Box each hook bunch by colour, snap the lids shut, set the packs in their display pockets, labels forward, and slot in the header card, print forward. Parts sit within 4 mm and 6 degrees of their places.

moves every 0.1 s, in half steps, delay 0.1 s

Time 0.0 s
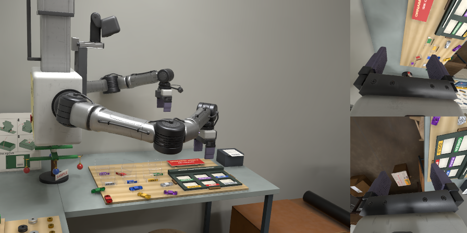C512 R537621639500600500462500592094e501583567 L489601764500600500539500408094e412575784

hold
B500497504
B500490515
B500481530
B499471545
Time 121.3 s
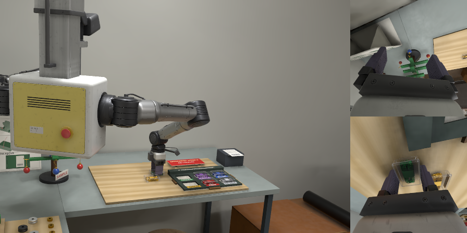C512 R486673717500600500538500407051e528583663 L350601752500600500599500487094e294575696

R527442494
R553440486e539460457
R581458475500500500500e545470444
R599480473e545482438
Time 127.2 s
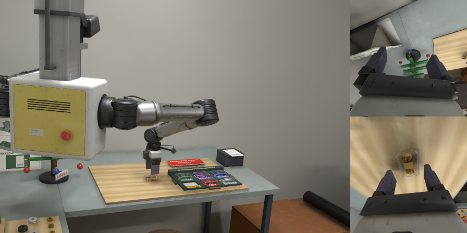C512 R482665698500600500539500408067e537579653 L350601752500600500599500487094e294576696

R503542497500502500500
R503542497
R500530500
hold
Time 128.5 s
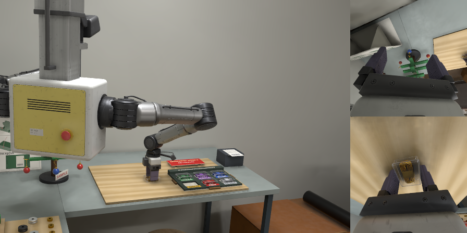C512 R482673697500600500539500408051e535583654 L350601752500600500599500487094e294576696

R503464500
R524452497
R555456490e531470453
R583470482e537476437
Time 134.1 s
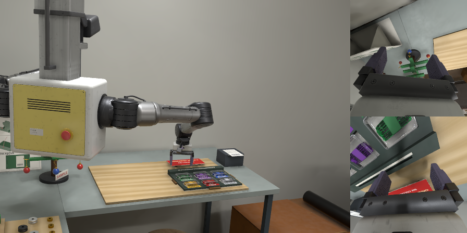C512 R516665732500600500400500505094e531583660 L350601752500600500599500487094e294576696

R480504568501584499500e442510556
R480502568501584499500e438518555
R480502568500584500500e430522555
R481502563500580500500
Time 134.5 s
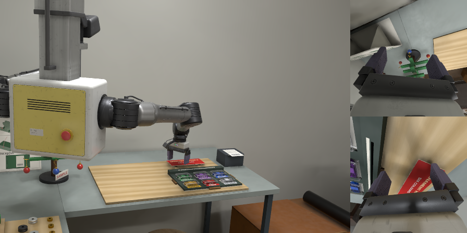C512 R512666746500600500421500561094e519587671 L350601752500600500599500487094e294576696

R485502553501566499500
R490502539501548499500
R495502520500526500500
hold
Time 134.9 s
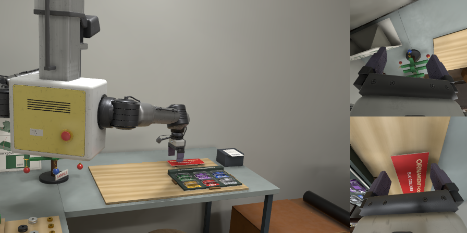C512 R509666757500600500458500591094e505592680 L350601752500600500599500487094e294576696

hold
hold
hold
R501522499
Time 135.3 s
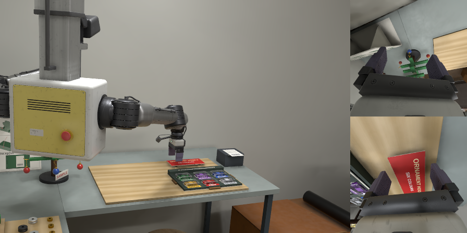C512 R509666758500600500462500592094e503592681 L350601752500600500599500487094e294576696

R501542499
R500548497
R499532499501500499488
R501516501501500499500
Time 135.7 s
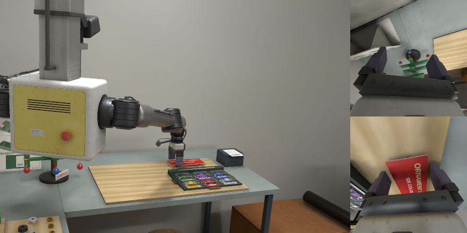C512 R509673757500600499461500592094e500597682 L350601752500600500599500487094e294576696

hold
hold
hold
hold
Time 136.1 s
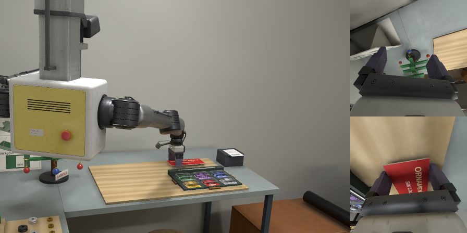C512 R509675757500600500461500592085e498599682 L350601752500600500599500487094e294576696

R500496500 L506500500500500500460
R500472500 L530498497503498500460
R499444499500498503500 L558498495506496500460
R488422495506492511500e568432475 L587498492507492501460e541474523
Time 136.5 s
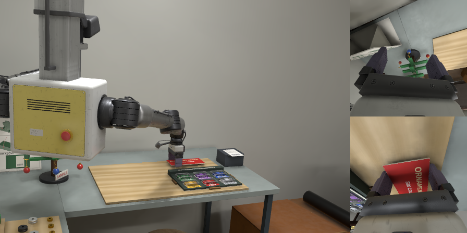C512 R509673757500600500461500592085e500597682 L352601752500600501599500488088e295576697

R471420485511484523500 L604498491508490500460
R445430472519472541500 L611494489510490501460
R424442462526460555500 L610496488508492500461
R415446457532456563500 L610494488508492500500
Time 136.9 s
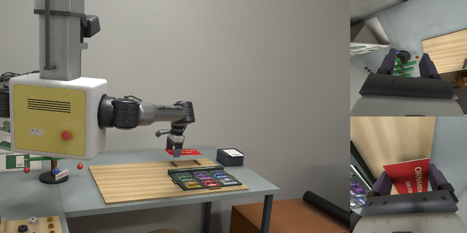C512 R503658755484599507452486587085e516586674 L372600750499600506600501494052e306573702

R415444457533456565500 L608494489508492500500e581488524
R415442457532456563500 L610496491510490501500e586486520
R414442455532454563500 L610496491510490501500e592486517
R415442454532454563500 L611496489510492501500
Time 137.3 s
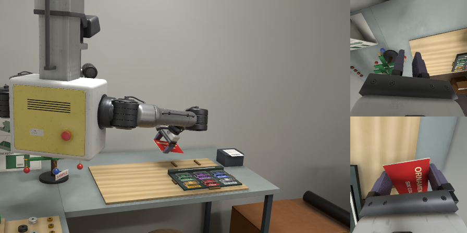C512 R486646746442580516443446563085e529590661 L395599748498599513600502500022e323571708

R418442454533454565500 L608494489511492499500
R419440452533456565500 L610496488510492498500
R419440449531456565500 L608496489508490500500
R423440451531456562500e464582498 L608496489510490501500
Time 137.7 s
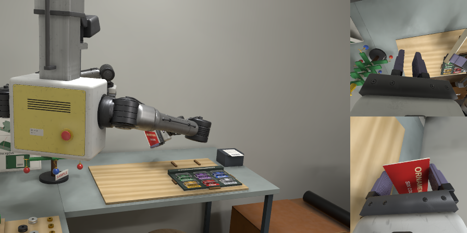C512 R470634736410544506460414530085e530600655 L417598746497598519600501507022e343569709

R431444452530458559500e449596503 L608496489510490501500
R447458461524466548500e449582503 L608498489511492499500
R463470472515476535500e458556505 L603506490511492499500
R482484487508488518500e475530504 L578526494514488499500
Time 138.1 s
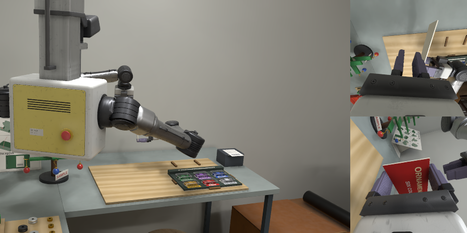C512 R456623726402507483492400504085e522616655 L440598744495597525599502514022e366567706

L548544497514486499500
L518536500510490501500
L504516501
hold
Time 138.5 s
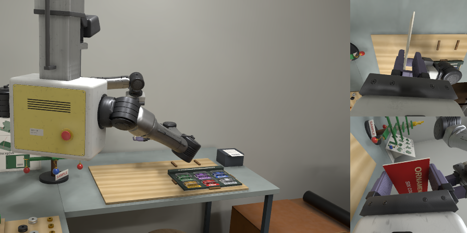C512 R454621725402500478500400500085e519620656 L451604743492594533598500522022e377569703

L499500501
hold
B500500494
B500500485
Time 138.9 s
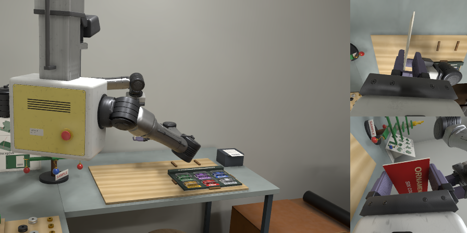C512 R454621725402500478500400500085e519620656 L451604743492594533598500522022e377569703

B500500473
B500500463
B500500452
B500500443
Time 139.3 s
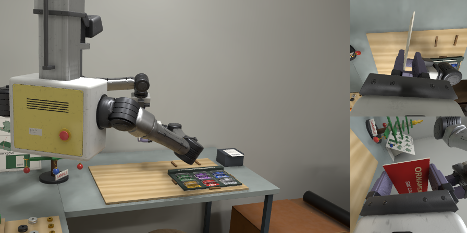C512 R462621721401500485500400500085e523620648 L461604739494594534599500515022e384569704

B500500435
B500500428
B500500423
B500500419
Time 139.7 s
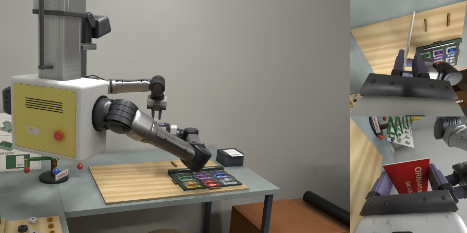C512 R483621708400500503500400500085e530620625 L485604726500594534600500497022e404569705

B500500417
B500500416
B500500417
B500500419
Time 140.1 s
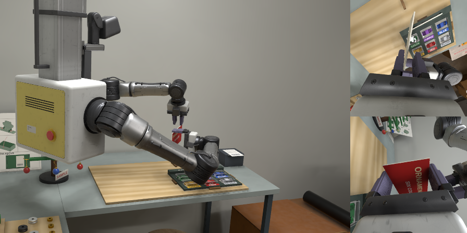C512 R506621685404500526500400500085e532620593 L513604702508594533597500474022e428569701

B500500423
B500500429
B500500436
B500500444
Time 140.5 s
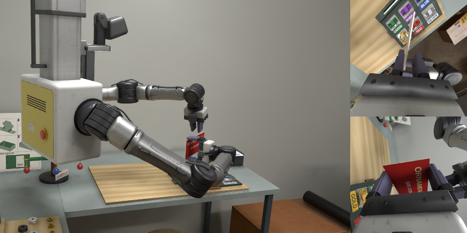C512 R523621659412500547500400500085e528620564 L533604675515594530589500454022e450569692

B500500453
B500500463
B500500474
B500500485
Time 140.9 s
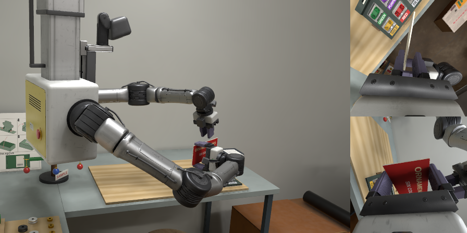C512 R530621641419500559500400500085e522620546 L542604655520594528581500442022e463569684

hold
hold
hold
hold
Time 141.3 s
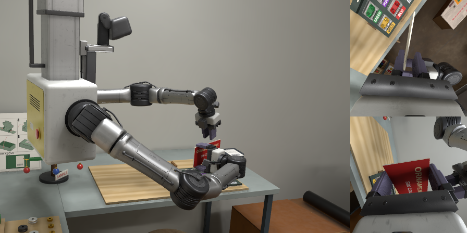C512 R531621638421500561500400500085e520620543 L543604651520594527580500439022e465569682

hold
L503528503
L506552505499502499500
L506556505
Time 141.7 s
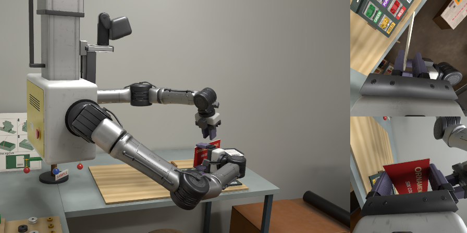C512 R531621638421500561500400500085e520620543 L544606652521594527579500439022e465570682

L501538501
L500520500
L500508500
hold
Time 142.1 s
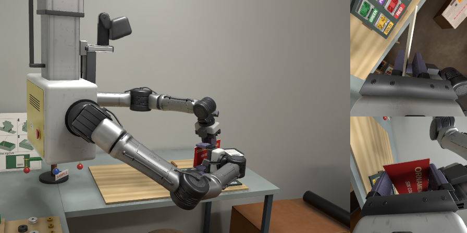C512 R531621638421500561500400500085e520620543 L544615652521594527579500439022e465575683

L500500500500500500478
hold
hold
hold
hold
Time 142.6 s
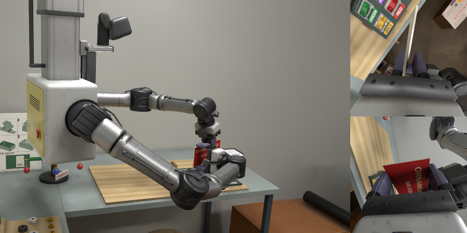C512 R531621638421500561500400500085e520620543 L544615652521594527579499439019e465575683

hold
hold
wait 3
R499500501500500500510
hold
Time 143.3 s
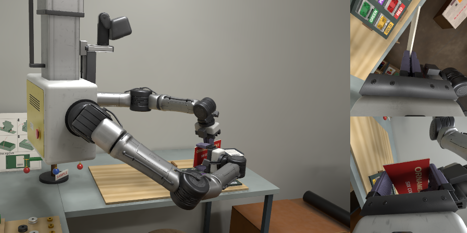C512 R531621638421500561500400500085e520620543 L544615652521594527579500438002e465575683

hold
hold
hold
hold
R511500491
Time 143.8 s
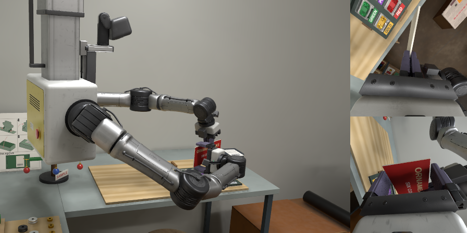C512 R531621638421500561500400500094e520620543 L544615652521594527579499439002e465575683

R528500477e497506500
R549500463e499502501 L498506514500502500500
R560500454 L497514540499506499500
R552498460 L496524571497510497500
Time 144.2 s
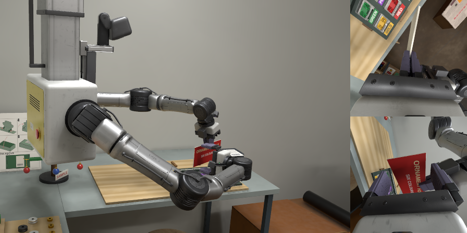C512 R538621633421500561500400500094e520620543 L544616654522594526578499438002e465576684

L495530592494514495500e466516577
R505502497 L492534602495516493500
L489536605495516493500
L490536604494516495500
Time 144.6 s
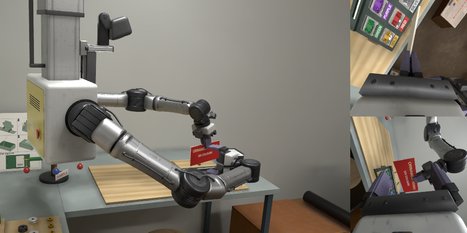C512 R543621629421500561500400500094e521618544 L543622673528594521572495430002e458579698

L493534604494518495500
L493536604497518495500
L493534604497516495500e456516549
L492534602495516493500
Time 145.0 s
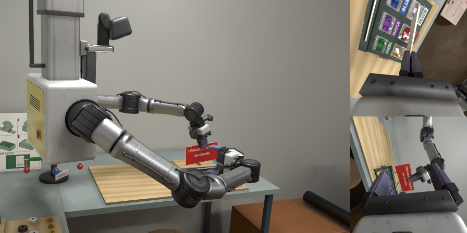C512 R543621629421500561500400500094e521618544 L541629694533593514562489422002e449585711

L492534602495516493500
L492536602495516493500
L492536602494516495500
L492536602494516495500
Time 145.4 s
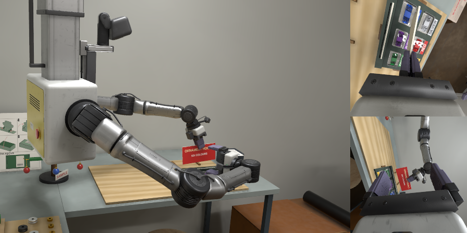C512 R543621629421500561500400500094e521618544 L539636715539592506552484416002e441589719

L493540601495518493500
L493548583497516495500
L495560554497516495500
L498554523498512496500
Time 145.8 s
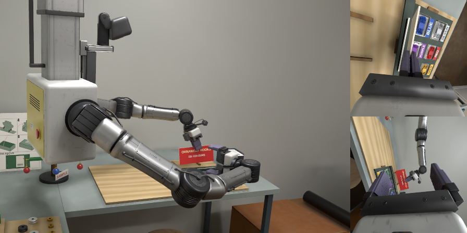C512 R543621629421500561500400500094e521618544 L538645734542591498542479412002e438595720

L500530508
hold
hold
L500498500
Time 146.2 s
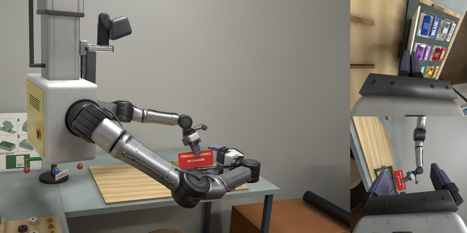C512 R543621629421500561500400500094e521618544 L538651736544590496537478410002e439598718

hold
hold
L501498501
L506496502499500499500
L509492502
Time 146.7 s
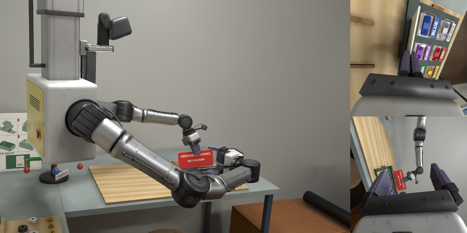C512 R543621629421500561500400500094e521618544 L538651736543590496538478410002e439598718

L510494501
L506502500
L503510500
L497510503
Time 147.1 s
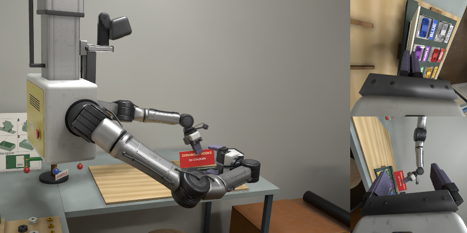C512 R543621629421500561500400500094e521618544 L539650736544590495537477410002e441598716

L496504507
L496500507503502500500
L497500503504502501500
L500502494506500502500
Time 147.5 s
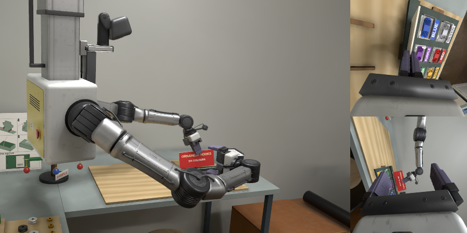C512 R543621629421500561500400500094e521618544 L539651737544590496537478410002e441598716

L501502490510500504500
L502502489512500505500
L502502491512500505500e504490498
L502504491510500504500e506490500
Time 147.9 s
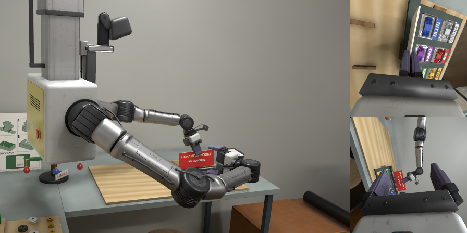C512 R543621629421500561500400500094e521618544 L539652736542591501537484409002e441598716

L502502491510500504500
L504502490512500505500
L504502490512500505500
L505504491510500506500
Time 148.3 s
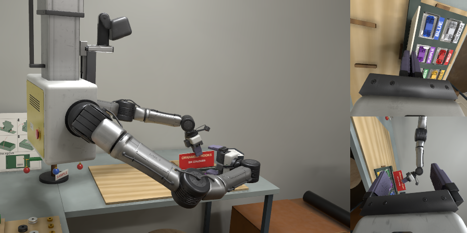C512 R543621629421500561500400500094e521619544 L539652734539592509538493408002e442596716

L504506493506500505500
L505510494502500507500
L505512497
L503514497
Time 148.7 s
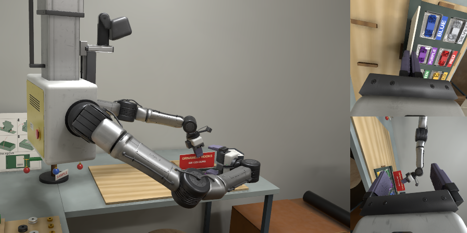C512 R543621629421500561500400500094e521619544 L540653733535593514538500408002e445596713

L500518497497500503500
L498522496
L500500497500500500500
L500498497500500500500
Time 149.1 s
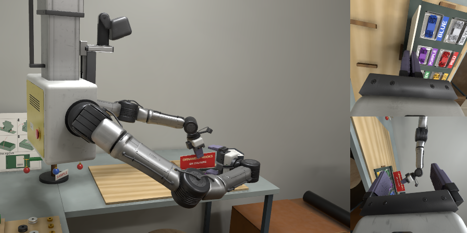C512 R543621629421500561500400500094e521619544 L541654733534593514538500408002e446596711

L501496499
hold
hold
hold
L499498499497500500500
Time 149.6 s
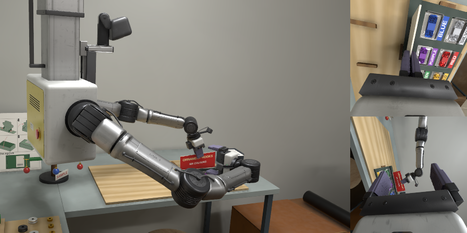C512 R543621629421500561500400500094e521619544 L541654733534593515538501408002e446596712

L499484499
L499470501494500500500
L498472506490502496500
L498486509485500492500
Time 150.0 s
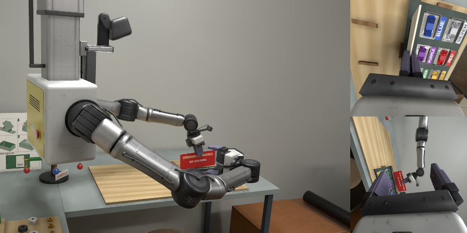C512 R543621629421500561500400500094e521619544 L540650733534593512538498408002e445595713

L495496512482500490500
L495500512481500491500
L495500512481500491500
L496498510482500490500
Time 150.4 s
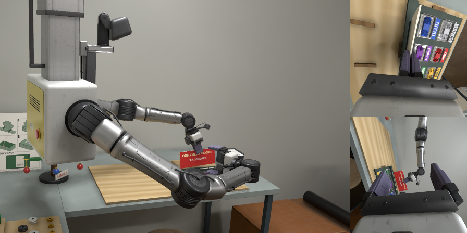C512 R543621629421500561500400500094e521619544 L540649735540592500537484409002e443596716

hold
L497500503496500499500
L501500499
hold
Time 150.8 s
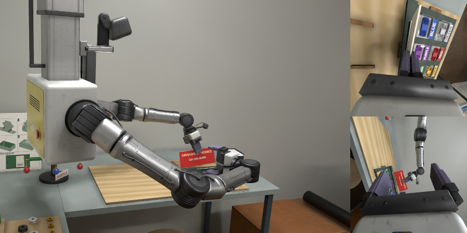C512 R543621629421500561500400500094e521619544 L539649736543590494537477410002e441597717

hold
hold
hold
hold
L500502500499500501500
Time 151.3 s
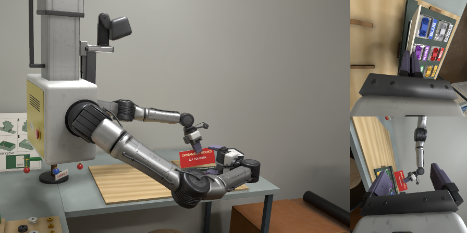C512 R543621629421500561500400500094e521619544 L539649736543590494537477410002e441597716

L499508501498502506500
L497512500499502507500
L499512499
L500512500
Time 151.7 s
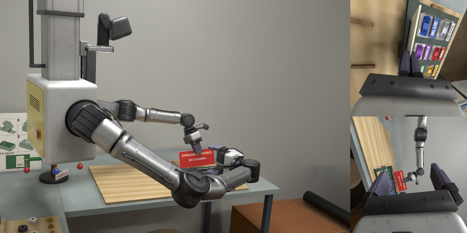C512 R543621629421500561500400500094e521619544 L539650736540591493536477410002e443597715

L499510504
L496504507
hold
L496500502503500503500
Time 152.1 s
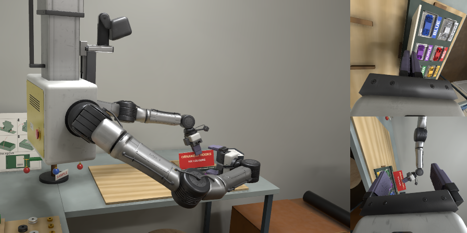C512 R543621629421500561500400500094e521619544 L539652737540591493537477410002e444597714

L498502496507500504500
L501502493512500505500
L501502490512502505500
L501502490512502505500
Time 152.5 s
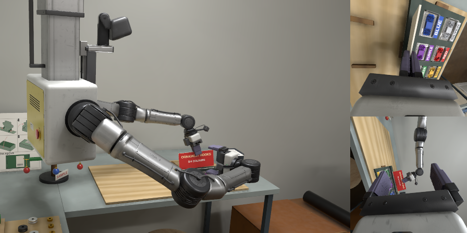C512 R543621629421500561500400500094e521619544 L538652736538592497538482409002e443597714

L502502491512500505500
L504502493512500505500
L504504493512500505500
L502502491512500505500
